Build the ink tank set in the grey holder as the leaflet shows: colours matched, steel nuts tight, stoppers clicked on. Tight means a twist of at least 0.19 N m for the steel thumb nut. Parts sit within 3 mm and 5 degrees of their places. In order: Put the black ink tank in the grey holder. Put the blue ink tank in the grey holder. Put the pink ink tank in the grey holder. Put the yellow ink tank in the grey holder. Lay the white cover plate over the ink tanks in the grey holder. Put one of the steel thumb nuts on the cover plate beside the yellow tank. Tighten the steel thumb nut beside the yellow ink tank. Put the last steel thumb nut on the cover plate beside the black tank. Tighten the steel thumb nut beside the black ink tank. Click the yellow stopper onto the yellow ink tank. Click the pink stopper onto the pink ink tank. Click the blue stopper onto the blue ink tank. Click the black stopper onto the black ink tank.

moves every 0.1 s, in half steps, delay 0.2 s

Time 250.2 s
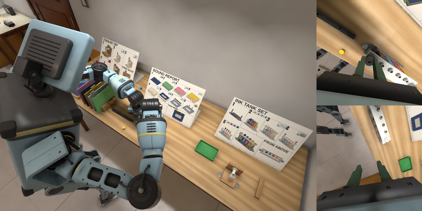C550 R491685360500600500573500568044e489643284 L467732414500600499595500468023e407668462

L499500502501608498500
L500500500501610496500
L500500500501610496500
L500500500499606497500e502488501
L500500500500590500500
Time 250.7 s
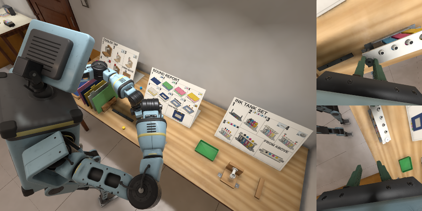C550 R491685361500600500573500568044e489643284 L467732414500600500512500401023e408666462

L500500500500572500514
L501500498500542500508
hold
L500500500
L499500502500494500500
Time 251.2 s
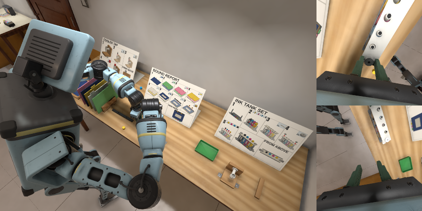C550 R491685361500600500573500568044e489643284 L467732414499600500460500408031e408664462

L499500502500472500500
L500500500500446500500
L501500498500420500500e499504502
L500500500500400500500
L500500500499392502500
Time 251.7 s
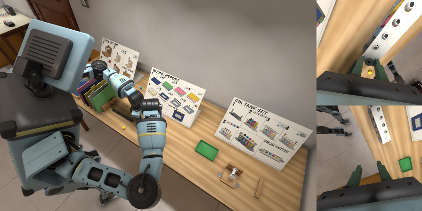C550 R491685361500600500573500568044e489643284 L467732414500600500487500401031e408665462

L500500500499390502500e498506499
L500502500499390502500
L500500500500392500500
L500500500499392502500
L500500500499390502500e498508499
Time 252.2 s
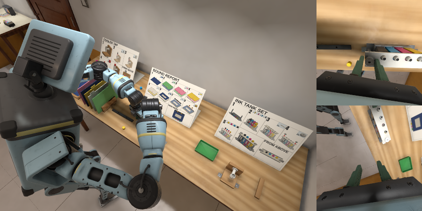C550 R491685361500600500573500568044e489643284 L467732414500600500577500436031e407667463

L500500500501390503500
L500500500501390503500
L500500500499390502500
L499500502499390502500e497510501
L499500502499390502500
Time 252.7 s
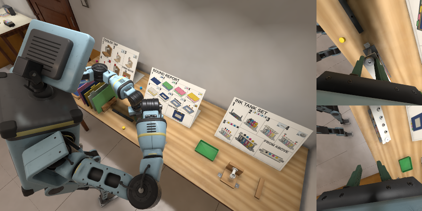C550 R491685360500600500573500568044e489643284 L467732414500600500591500541031e406671462

L500500500500392500500
L500500500500390500500
L500502500499390502500e497512497
L502500501499390502500
L500500500499392502500
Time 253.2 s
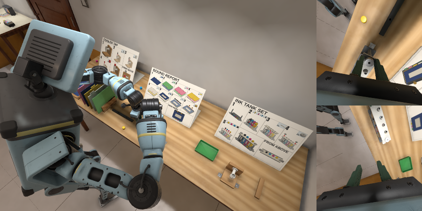C550 R491685361500600500573500568044e489643284 L467732414501600500523500597031e406674462

L500500500499392502500
L500500500499392502500e498514495
L500500500499390502500
L500500500500390500500
L500500500500390500500
